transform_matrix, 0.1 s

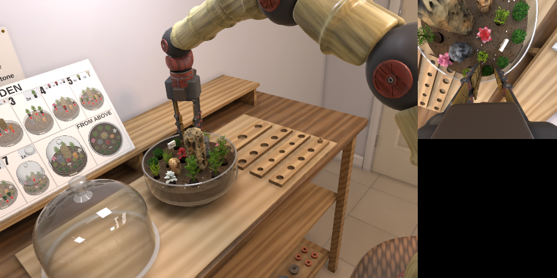R 674 -375 134, 0 1 -100, 99 16 0, 36. Camera 223 422 644, 38 -77 -51, -92 -39 -9
matrix: -0.162 0.987 -0.001 0.674 0.987 0.162 0.008 -0.375 0.009 0.000 -1.000 0.134; gripper: 0.036

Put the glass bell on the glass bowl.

matrix: -0.162 0.987 -0.001 0.674 0.987 0.162 0.008 -0.371 0.008 0.000 -1.000 0.170
